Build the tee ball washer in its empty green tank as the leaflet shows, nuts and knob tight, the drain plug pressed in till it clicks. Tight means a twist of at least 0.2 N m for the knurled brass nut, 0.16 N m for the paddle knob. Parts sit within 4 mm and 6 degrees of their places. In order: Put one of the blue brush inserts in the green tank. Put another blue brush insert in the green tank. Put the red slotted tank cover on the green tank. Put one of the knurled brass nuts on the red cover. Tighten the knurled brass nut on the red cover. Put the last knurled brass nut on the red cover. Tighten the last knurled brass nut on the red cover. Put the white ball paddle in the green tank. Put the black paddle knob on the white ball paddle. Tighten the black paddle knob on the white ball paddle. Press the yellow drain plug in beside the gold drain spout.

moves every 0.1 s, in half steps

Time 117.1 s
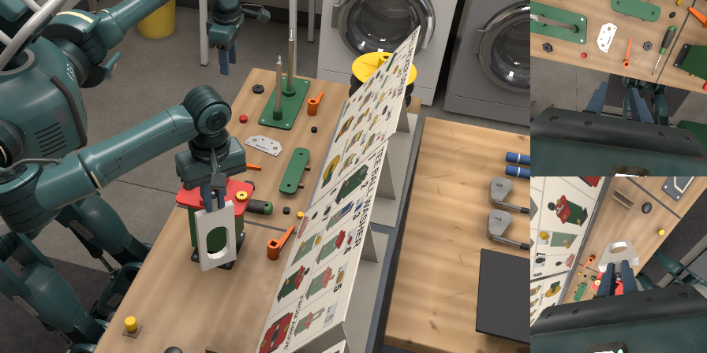C544 R476707440500600500412500453013e411670407 L477715559500600500470500405039e444689620

R493432581500448500500
R492434585500448500500e516458558
R491444589500448500500e511456563
R490456594500446500500e515466564
R491474598500448500500e521484561
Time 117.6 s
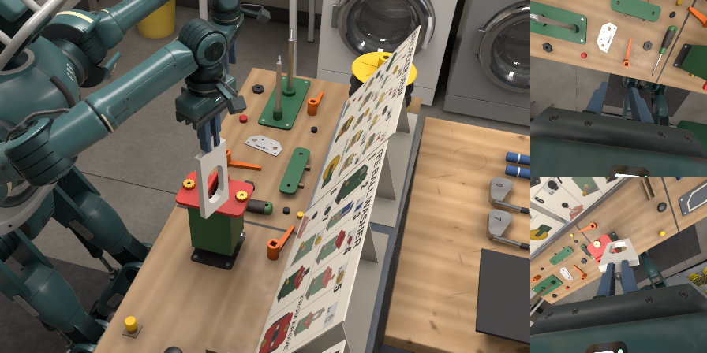C544 R474691463500600500444500417013e415660423 L477716559500600500470501405039e444689620

R493490595500452500500e521492556
R493508572500464500500
R495516543500478500500
R499514519502490499500
R500508508
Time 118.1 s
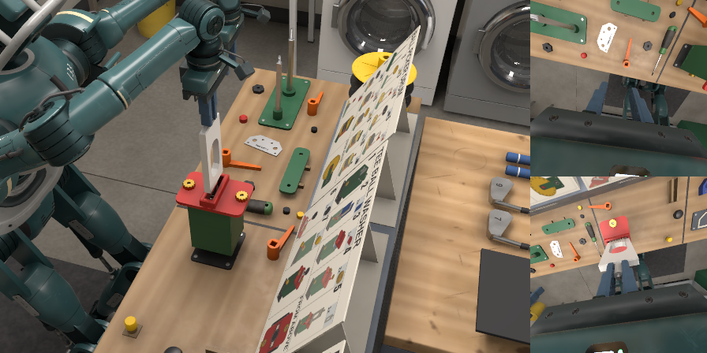C544 R473692479500600500470500405013e419660431 L477716559500600500470500405039e444689620

R499504502500498500500
hold
R500500500
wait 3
R500500500
R502504499
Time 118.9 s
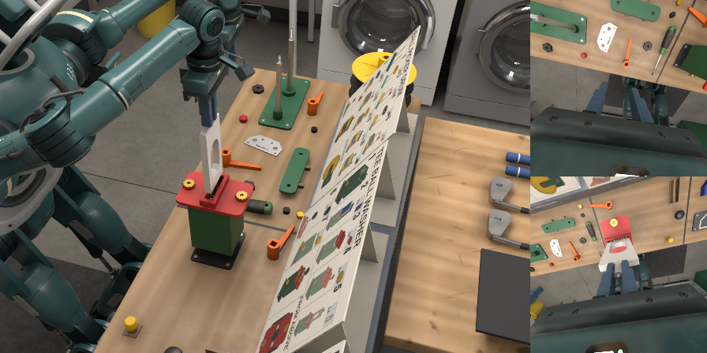C544 R473693479500600500471500404013e419660431 L477716559500600500470500405039e444689620

R502508499501500502500
R502510499
R502510501
R502510501
R502512499
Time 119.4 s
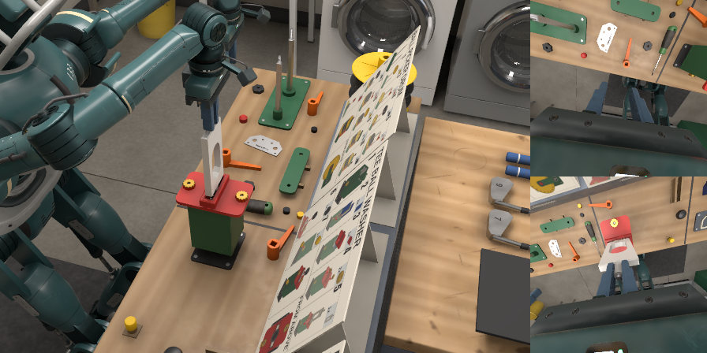C544 R474696479500600500471500404013e420662431 L477716559500600500470500405039e444689620

R500512500
R500510500
R498508501
R500508500
R500504500
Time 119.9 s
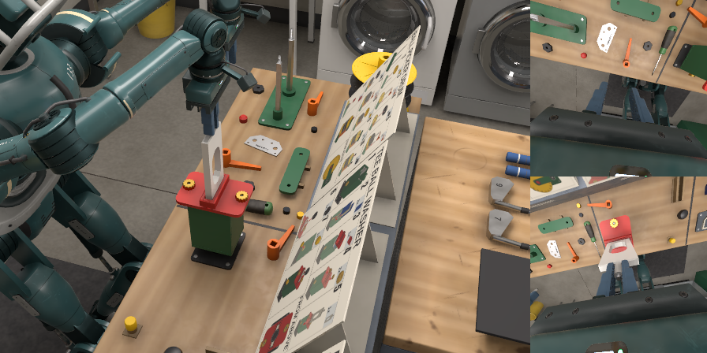C544 R474699479499600500471500404013e421663430 L477716559500600500470500405039e444689620

hold
hold
R500526500
R500554500
R499572498
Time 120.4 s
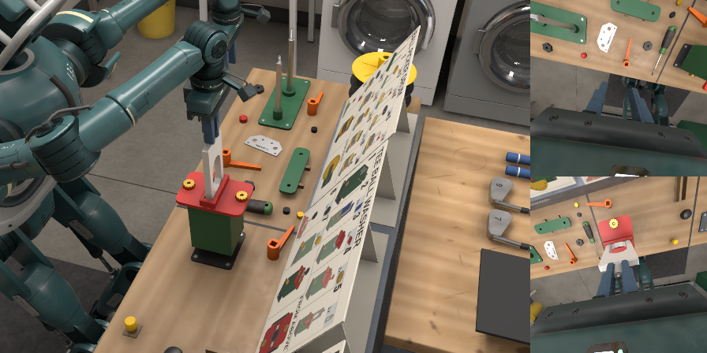C544 R474706479500600500471500404013e421665428 L477716559500600500470500405039e444689620

R499574498
R500574500502500501500e507528481
R500574500e506526484
R500574500
R500572500
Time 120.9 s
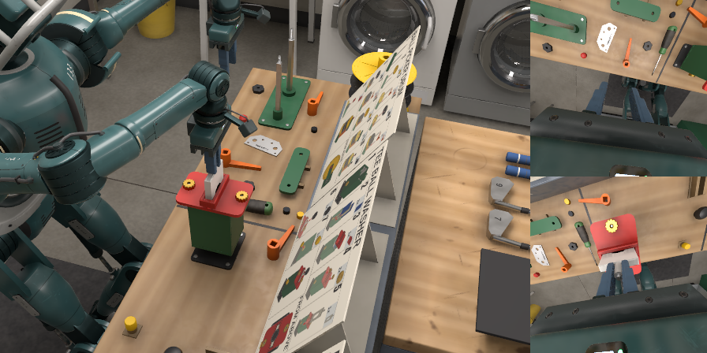C544 R474726479499600501471501404013e423673423 L477716559500600500470500405039e444689620

R500558500
R500544500
R498532501
R500522500
R500512500
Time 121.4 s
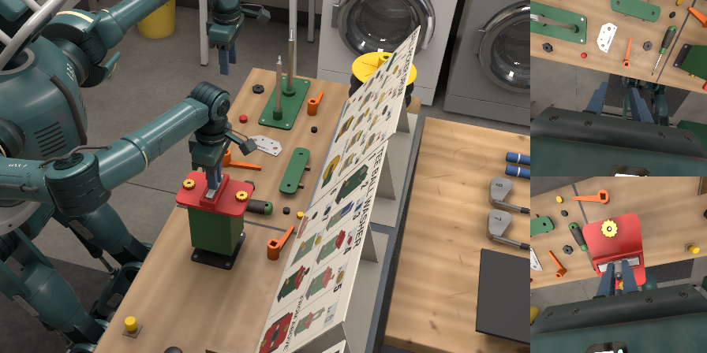C544 R473735479499600501471501404013e425678422 L477716559500600500470500405039e444689620

R500504500
hold
hold
R500500500500500500519
hold
hold
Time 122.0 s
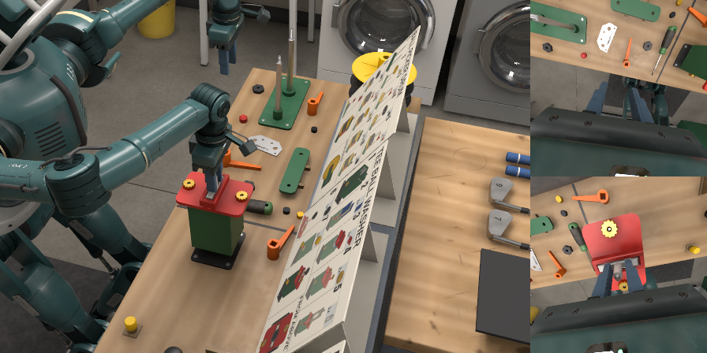C544 R473736479499600501471501404028e425679422 L477715559500600500470500405039e444689620

hold
hold
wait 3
R500472500
R499442498500498500530
R496420485
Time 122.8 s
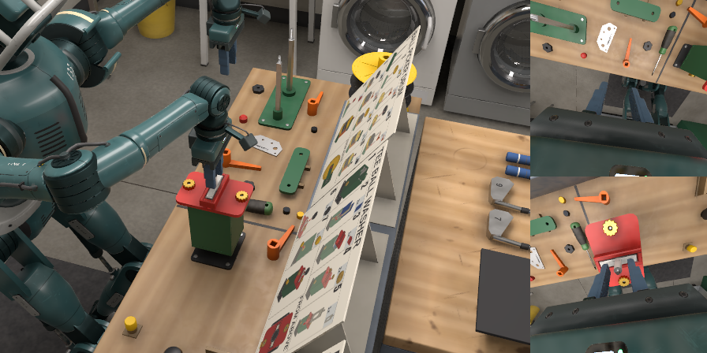C544 R474732479499600501471501404032e424676422 L477716559500600500470500405039e444689620

R491418465
R482444434498498501500e464474458
R478482411498496501500e456492435
R475516401500494500500e452512424
R476540403500494500500
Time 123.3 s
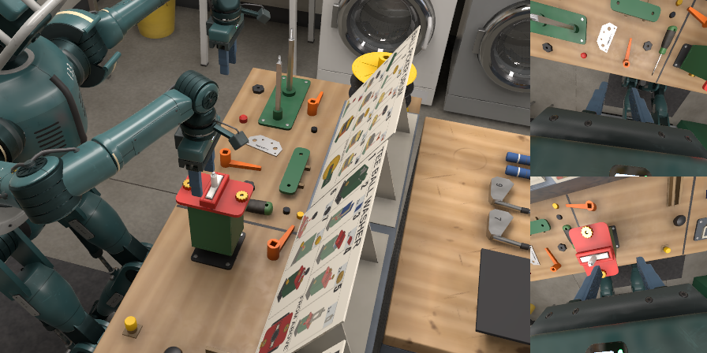C544 R470719464499600501473500404062e415672410 L477715559500600500470500405039e444689620

R478556413498494501500
R481566420498494501500
R479570423500494500500
R481570422500494500500
R481570420e455534454
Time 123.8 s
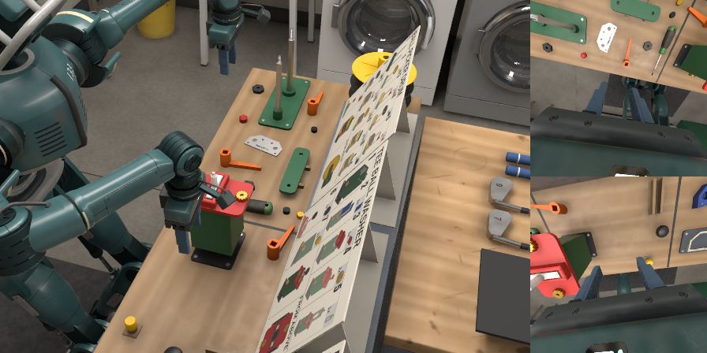C544 R463737440500600500480500402062e404683394 L477715559500600500470500405039e444689620

R481570422500496500500e454534459
R481570422499494498500e453532463
R482572424499494498500
R480572425500494500500
R480574425500494500500
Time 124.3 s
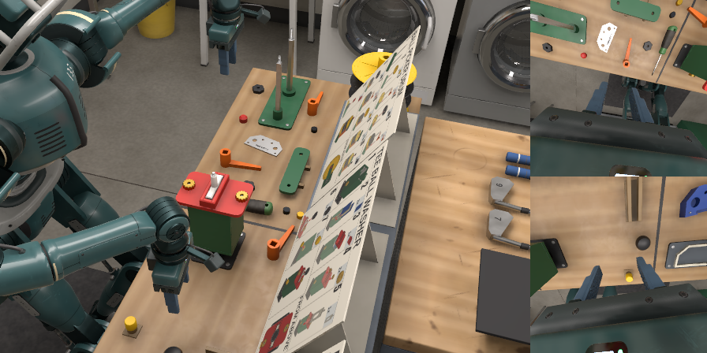C544 R458754421500600500484500401062e392692385 L477716559500600500470500405039e444689620

R483574428
R484572434498496501500
R490562455
R494552479500498500500
R498530494
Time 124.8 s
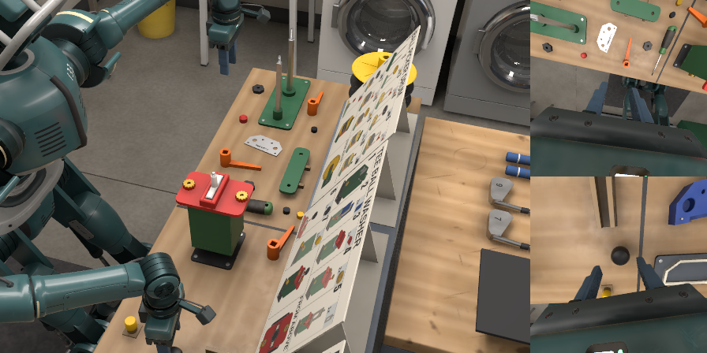C544 R454773405500600500488500401062e386700381 L477715559500600500470500405039e444689620

R499512498
hold
hold
hold
R501520498
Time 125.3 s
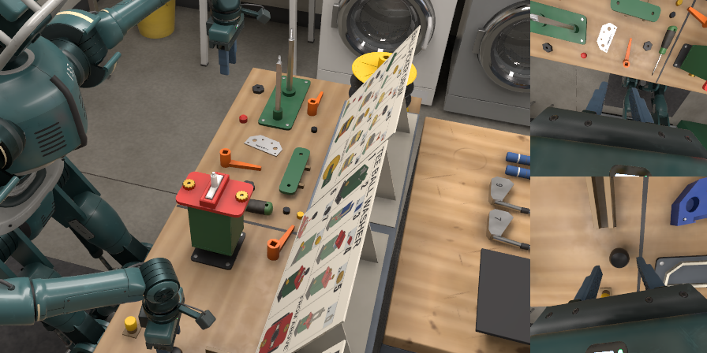C544 R454775405500600500488500401062e386700381 L477716559500600500470500405039e444689620

R503540495
R503550497
R502544499499502498500e511510503
R500528500
hold
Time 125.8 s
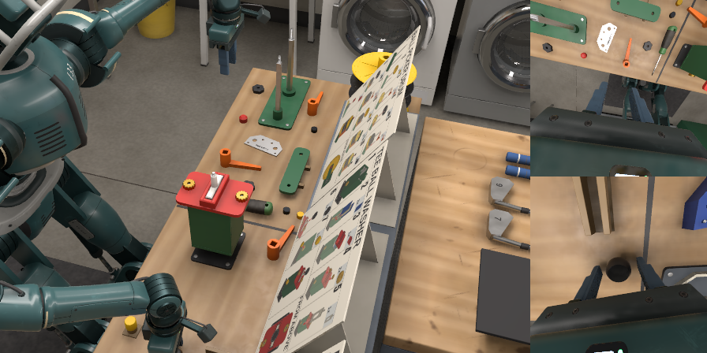C544 R454785404500600500487500401062e388703382 L477715559500600500470500405039e444689620

hold
R500500500500500500460
R500500500500500500460
R500500500500500500460
R500500500500500500460
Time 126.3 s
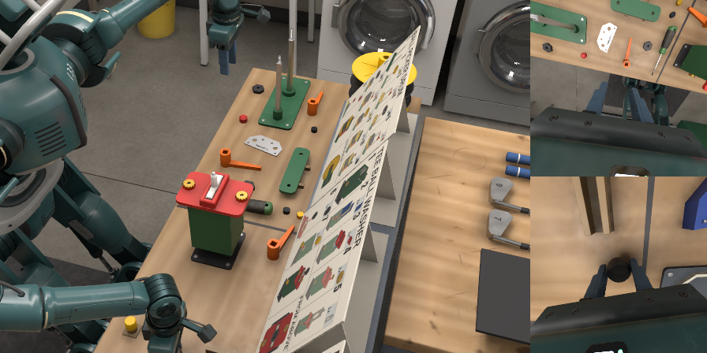C544 R454785404501600500487500401039e388703382 L477716559500600500470500405039e444689620

R500500500500500500460
hold
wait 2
R502472508500498500500
R506444521500494500500
R510424545500488500500
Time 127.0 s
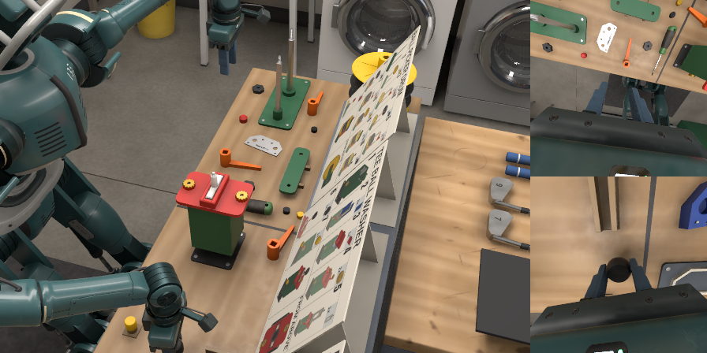C544 R455778407501600500490500401038e387701382 L477715559500600500470500405039e444689620

R514422567501484502500
R519420578499482502500
R519418580500480500500
R519418578500480500500e540460526
R516418576500480500500e541456530
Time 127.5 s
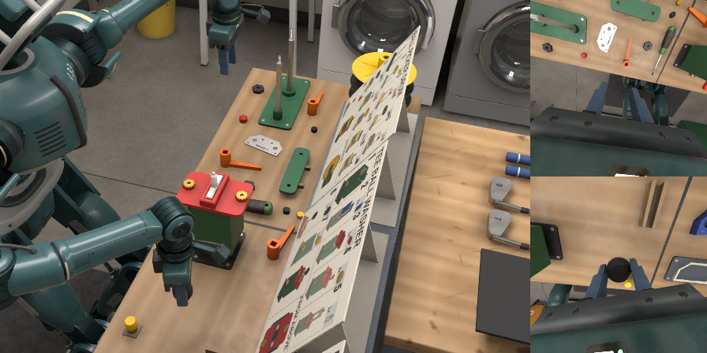C544 R460756427500600500507500400038e396693387 L477715559500600500470501405039e444689620

R518416574500480500500
R518416574501482502500
R518416574501482502500
R518416574500480500500
R517416572500480500500
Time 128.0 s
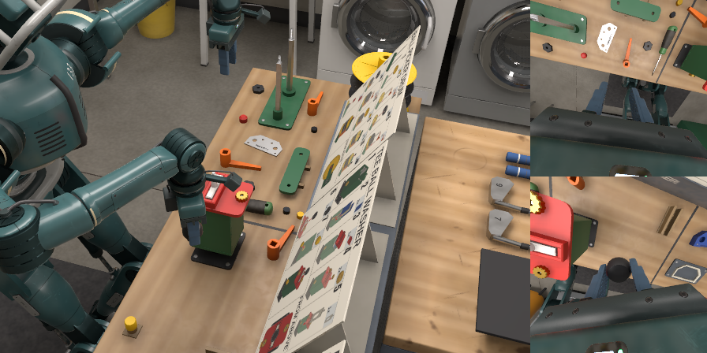C544 R465734447500600500524500403038e407682397 L477716559500600500470501405039e444689620

R518418574500480500500e538454556
R520426582500480500500
R520438590500480500500
R522460598500482500500
R524484597500482500500
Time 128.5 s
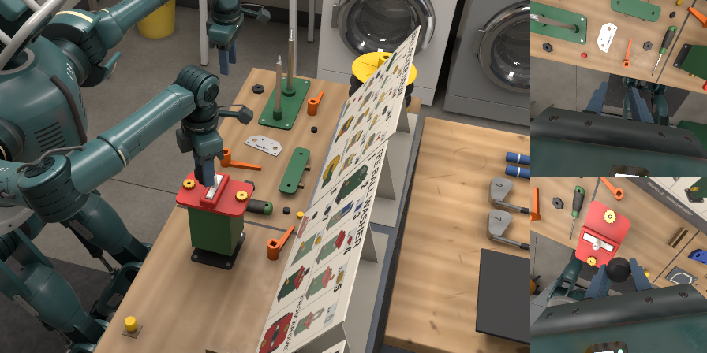C544 R471718470500600499541500409038e418673414 L477715559500600500470501405039e444689620

R518506576500486500500
R513516546500492500500
R506514521502496499500
R503510510
R501504504
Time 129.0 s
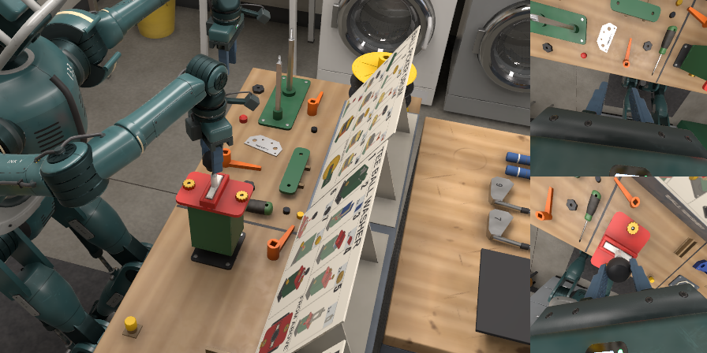C544 R473721479500600500546500411038e424674423 L477715559500600500470500405039e444689620

hold
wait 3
R500502500
R502506499
R502510499
R502512501
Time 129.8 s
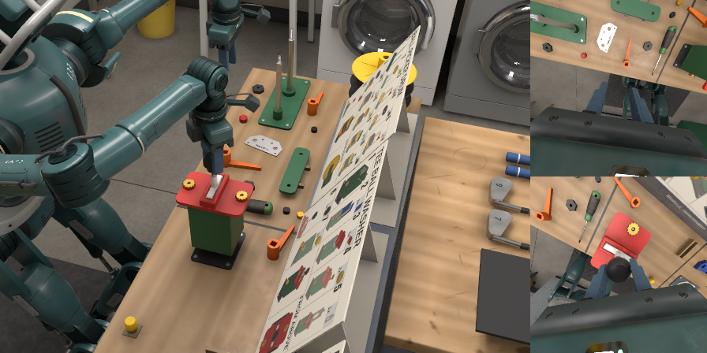C544 R473722479500600500546500411038e424675423 L477716559500600500470500405039e444689620

R501512502499500498500
R501512502e498498499
R500510500
R500510500
R500510500
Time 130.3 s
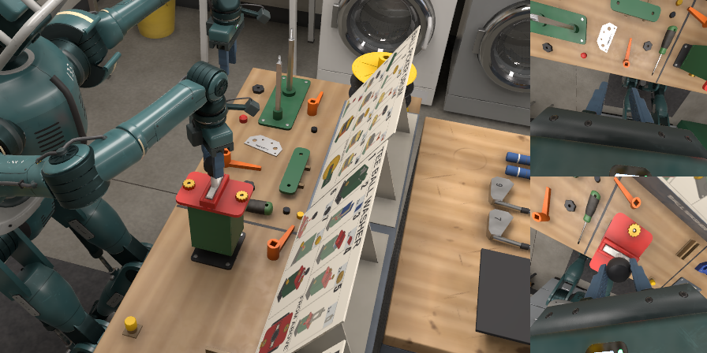C544 R473725480500600500546499411038e424675423 L477716559500600500470500405039e444689620

R500510500
R500500500
hold
hold
hold
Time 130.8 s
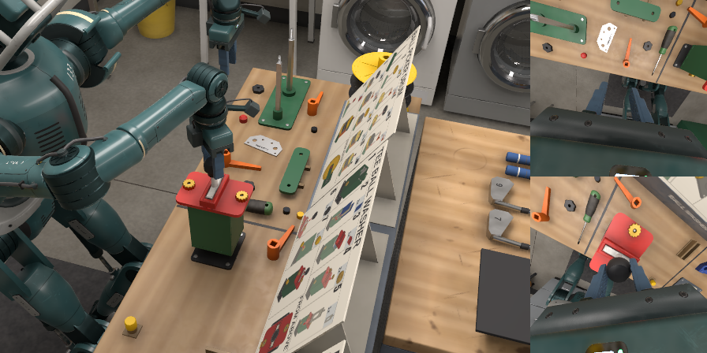C544 R473726480500600500546500411038e424676423 L477716559500600500470500405039e444689620

hold
hold
R500500500500500500506
hold
R499502498500514500500
R499502498500556500500
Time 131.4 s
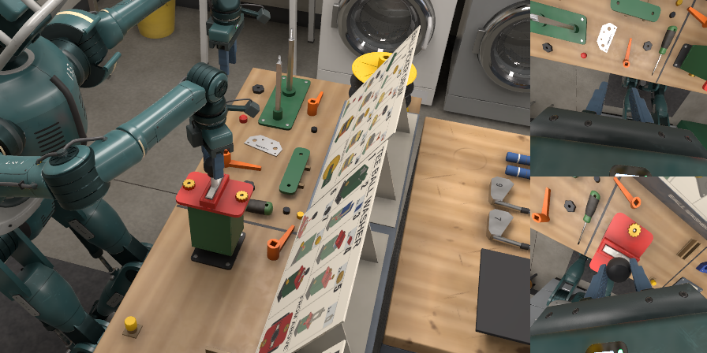C544 R473726480500600500543500410039e424676423 L477715559500600500470500405039e444689620

R500502500500594500500
R500502500500610500500
R500502500501614502500e494478508
R500502500501616502500
R500502500500614500500
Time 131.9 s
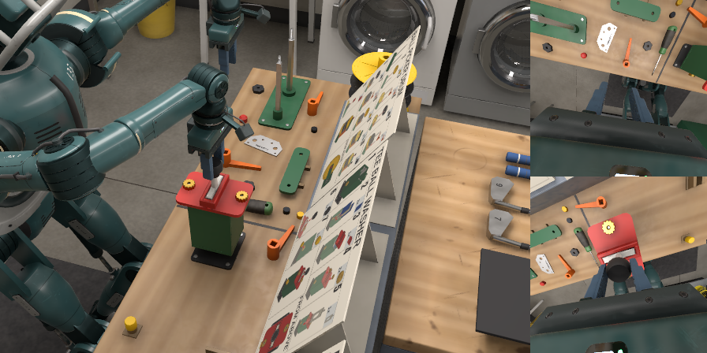C544 R473726479500600500461500408039e423671424 L477715559500600500470500405039e444689620

R501502502500614500500
R501502502500616500500e492478510
R501502502500616500500
R500502500500614500500e488474509
R500504500502614499500
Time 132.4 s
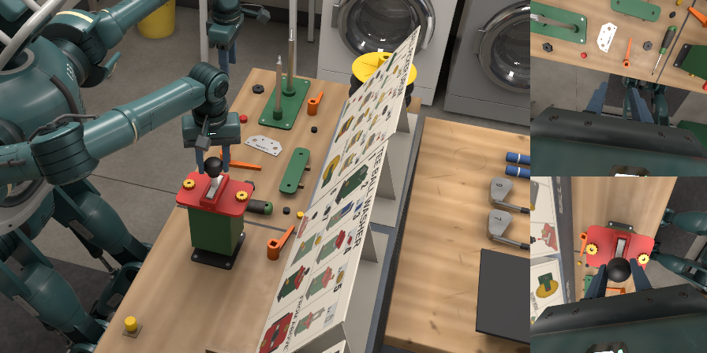C544 R473726480500600499400500498039e421665427 L477716559500600500470500405039e444689620

R500504500502614499500
R501504502500614500500
R501504502500614500500e488472518
R501504502500614500500
R500504500500614500500
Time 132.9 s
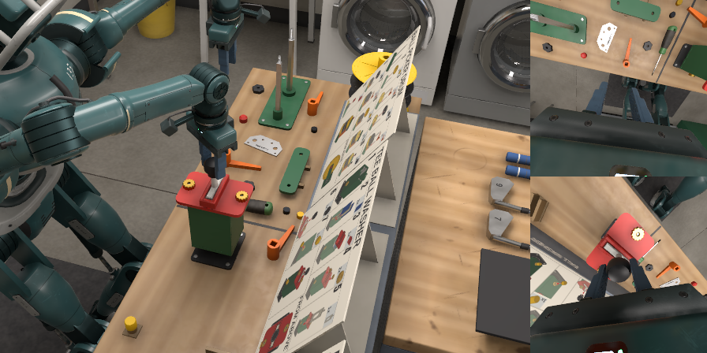C544 R473726480500600500447500585039e418659431 L477715559500600500470500405039e444689620

R500504500500616500500
R500504500500614500500e485472523
R501504502500614500500
R501504502500616500500
R500504500500614500500
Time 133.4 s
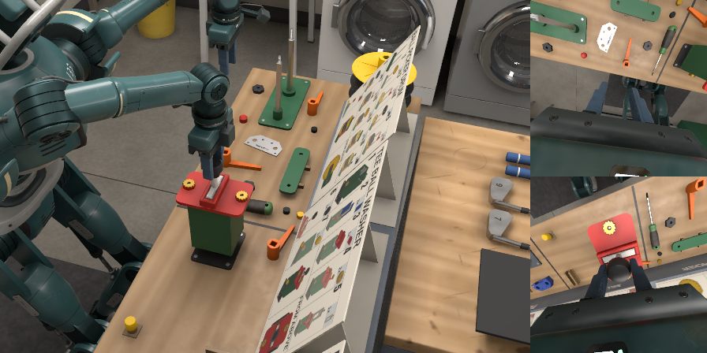C544 R473726480500600500547500588039e415652437 L477715559500600500470500405039e444689620

R500504500499614498500e492488515
R500504500499614498500e497498505
R500504500500614500500e501502498
R500504500500614500500e502502499
R500504500500600500500e502500499
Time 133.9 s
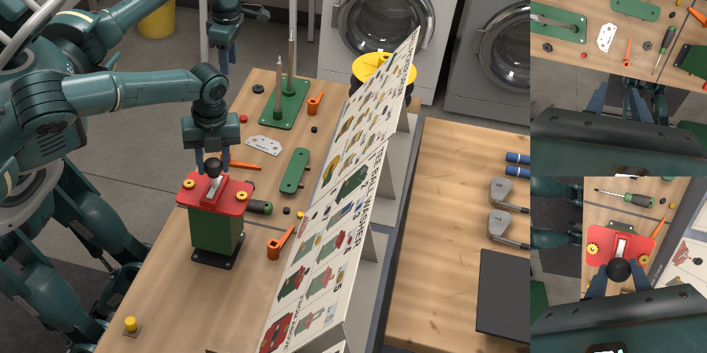C544 R473726480500600500600500504039e414650438 L477715559500600500470500405039e444689620

R500504500500560500500
hold
hold
R500500500500500500500
hold
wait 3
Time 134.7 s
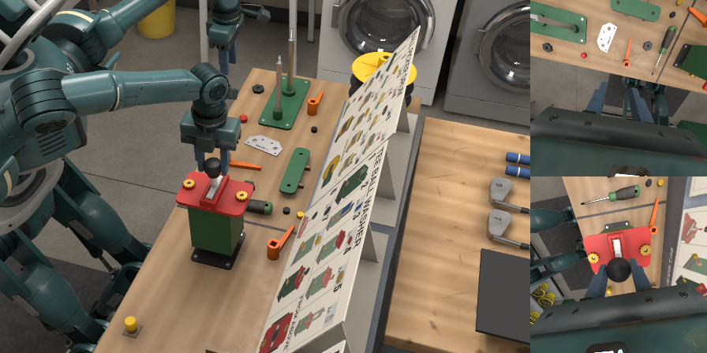C544 R473726480500600500597500478039e413650439 L477716559500600500470500405039e444689620

R500500500500500500512
hold
hold
hold
R500502500500474500500
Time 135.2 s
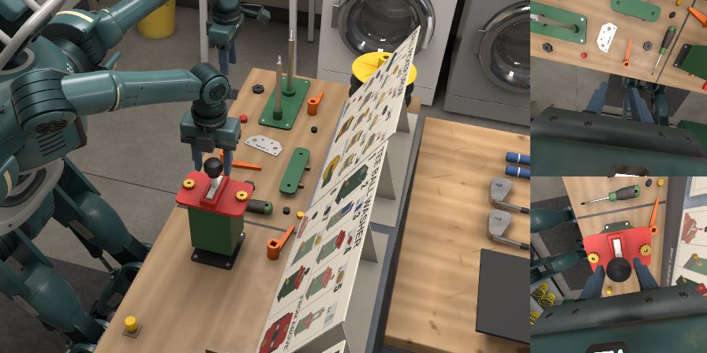C544 R473726480500600500597500477051e413650439 L477715559500600500470500405039e444689620

R500502500500432500500
R500504500500402500500
R500502500500392500500
R500500500500392500500
R500498500500392500500
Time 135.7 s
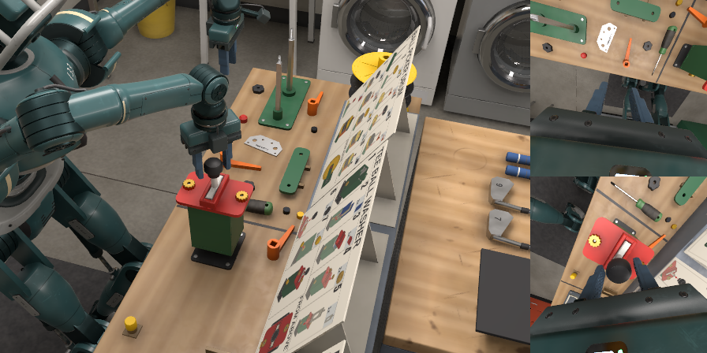C544 R473726480500600500583500555051e417656432 L477715559500600500470500405039e444689620

R500500500500392500500
R500500500500392500500e510522485
R501500502500392500500
R501498502500392500500
R502500499500392500500
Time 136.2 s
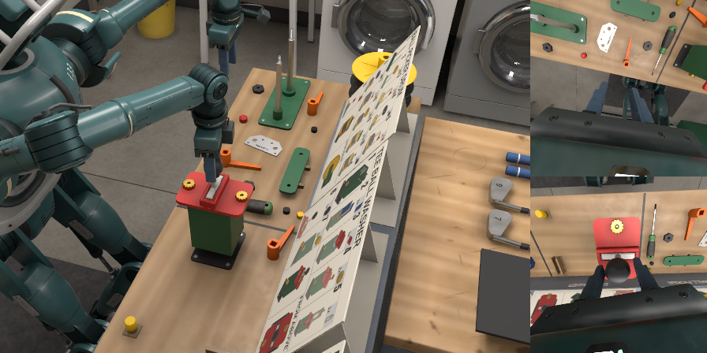C544 R473726480500600500510500599051e420662428 L477716559500600500470500405039e444689620

R501500498500392500500
R500500500500392500500e508518490
R500500500500392500500
R498500501500390500500
R500502500500392500500
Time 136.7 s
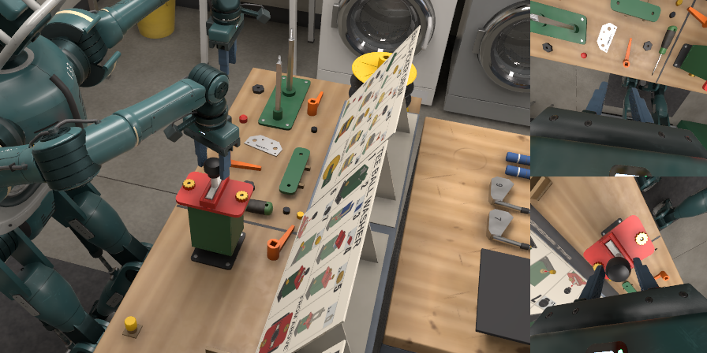C544 R473726480500600500417500556051e422668425 L477716559500600500470500405039e444689620

R500500500500392500500
R500500500500392500500e505516497
R500500500500390500500
R500498500500390500500
R500498500500392500500
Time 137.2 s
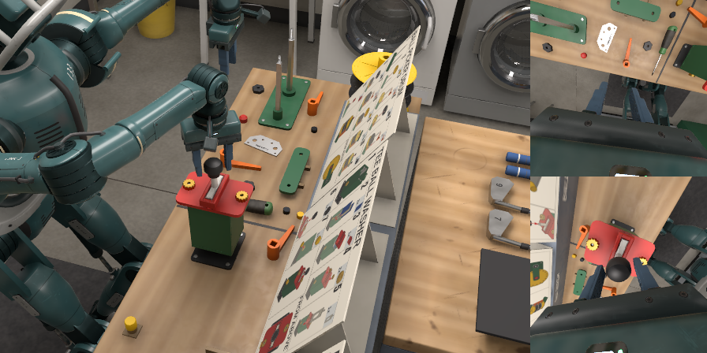C544 R473726480500600500405500470051e424674423 L477716559500600500470500405039e444689620

R502500499500392500500
R500502500498392501500e504510499
R500500500498392501500
R500500500500392500500
R500500500500390500500
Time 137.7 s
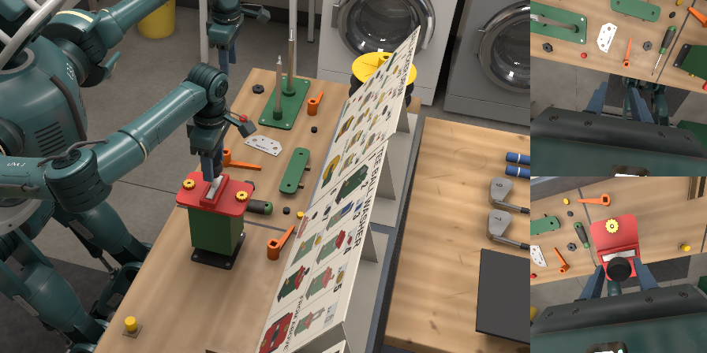C544 R473726480500600500482500402051e425678423 L477715559500600500470500405039e444689620

R500500500500414500500
R500500500500458500500
R500500500500490500500
hold
R500500500500500500486
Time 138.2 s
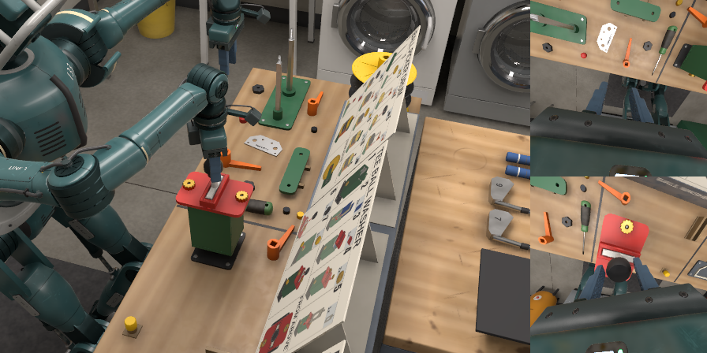C544 R473726479500600500520500402051e426680422 L477716559500600500470500405039e444689620

hold
hold
hold
R500500500500526500500
R500500500500570500497
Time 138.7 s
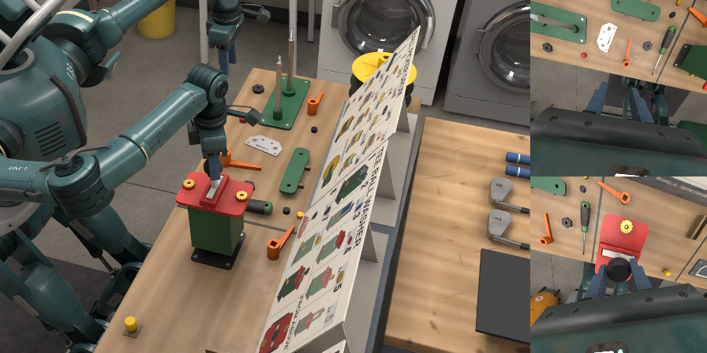C544 R473726479500600500519500402039e426680422 L477716559500600500470500405039e444689620

R500500500500602500500e495482503
R500500500500612500500
R501500502500614500500
R501500502500614500500
R498500501500616500500e493478504
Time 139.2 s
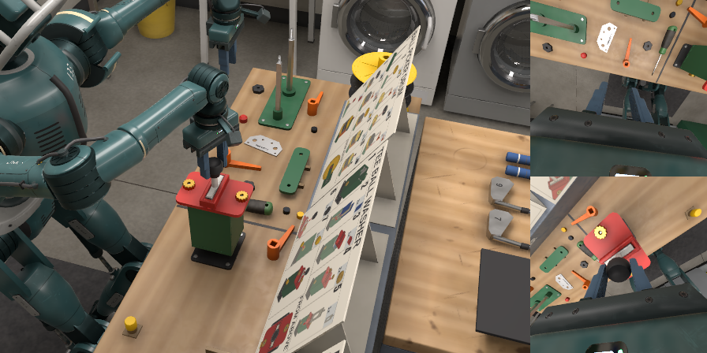C544 R473726480500600499426499433039e425675423 L477715559500600500470500405039e444689620

R498500501500616500500
R498500501500614500500
R500500500502614499500
R500500500502616499500e491478506
R500502500500614500500
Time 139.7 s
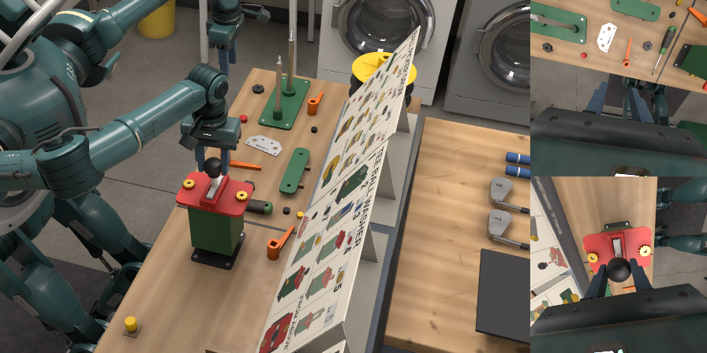C544 R473726480500600500405500531039e422670424 L477716559500600500470500405039e444689620

R500502500501614502500
R500502500500614500500
R500502500500616500500e491474511
R500502500500616500500
R500502500500616500500
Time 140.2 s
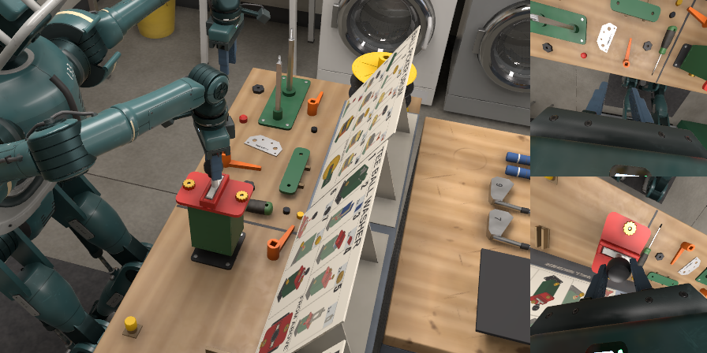C544 R473726480500600500478500598039e420664427 L477715559500600500470500405039e444689620

R500502500500614500500
R500502500500614500500e488472518
R500502500500614500500
R500502500500614500500
R500502500500614500500
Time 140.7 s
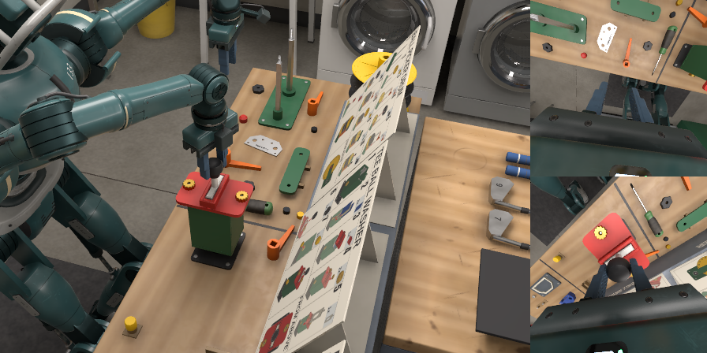C544 R473726480500600500573500568039e417657431 L477716559500600500470500405039e444689620

R500502500500614500500
R500502500500614500500e485472529
R500502500500614500500
R499502498500616500500
R499502498500590500500
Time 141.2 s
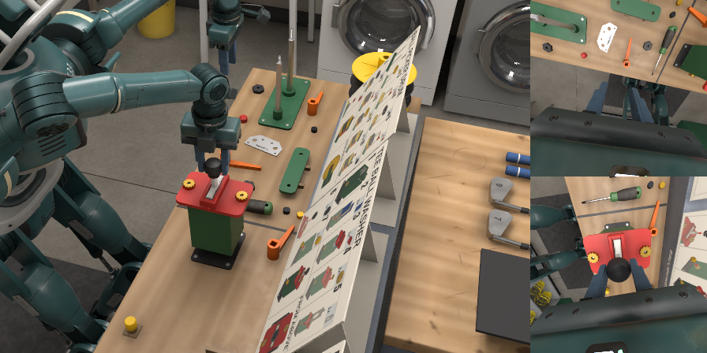C544 R474726480500600500596500471039e414650439 L477716559500600500470500405039e444689620

R499502498500546500500
hold
hold
R500502500500498500512
hold
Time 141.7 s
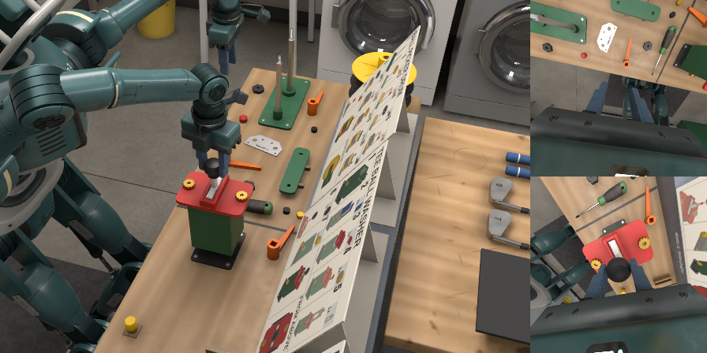C544 R473726480501600500588500452039e413649440 L477715559500600500470500405039e444689620

R500502500
hold
R500500500500492500500
R500500500500454500500
R500498500500412500500
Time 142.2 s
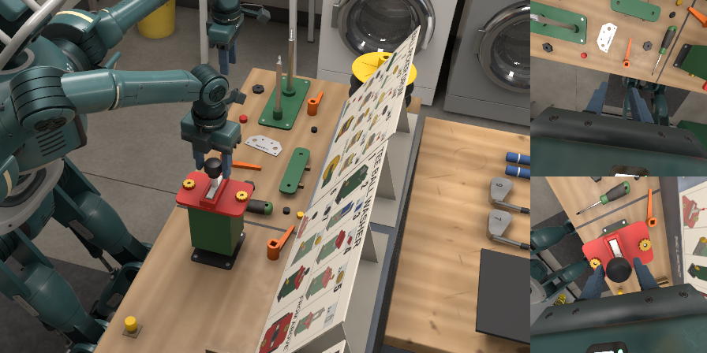C544 R473726480500600500590500457051e413650439 L477715559500600500470500405039e444689620

R500500500500390500500
R500500500500386500500
R501500502500386500500
R500500500500388500500e511522480
R500500500500386500500
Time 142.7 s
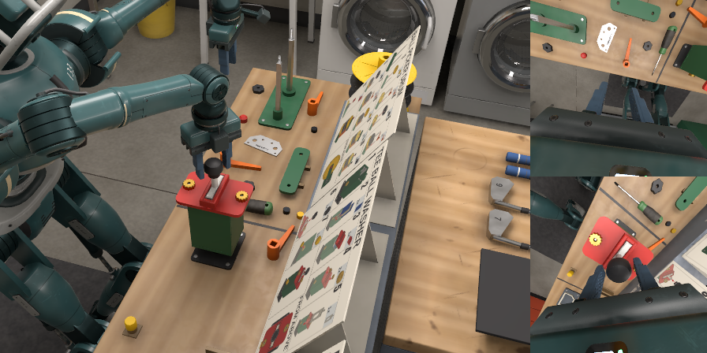C544 R473726480500600500579500561051e417657432 L477715559500600500470500405039e444689620

R500500500499386498500
R500500500500386500500
R500500500500386500500
R502500499500388500500
R500500500500388500500e508520490
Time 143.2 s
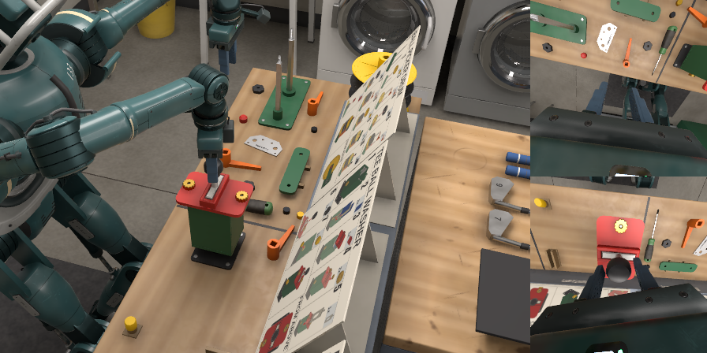C544 R473726480500600500488500599051e420664427 L477716559500600500470500405039e444689620

R500500500500386500500
R500500500500386500500
R500500500500386500500
R500500500500386500500
R500500500500386500500e507518494
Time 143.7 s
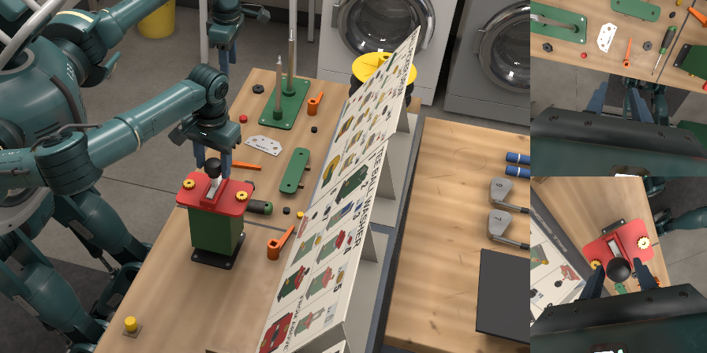C544 R473726480500600500413500550051e423670424 L477715559500600500470500405039e444689620

R500500500500386500500
R500500500500386500500
R500500500500386500500
R500500500500386500500e508518498
R500500500500386500500
